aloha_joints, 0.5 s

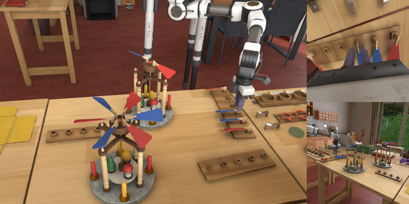R joints -71 98 102 94 86 80 -118, 726 248 61, -1 6 -100, 99 12 0, 20. Torso joints 654. Base. Camera 1594 -136 703, -80 2 -59, -1 100 5
[-1.247, 1.706, 1.777, 1.642, 1.504, 1.388, -2.066, 0.18, 0.654, 0.000, 0.000, 0.000]

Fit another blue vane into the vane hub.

[-1.238, 1.681, 1.806, 1.631, 1.530, 1.366, -2.068, 0.00, 0.654, 0.000, 0.000, 0.000]
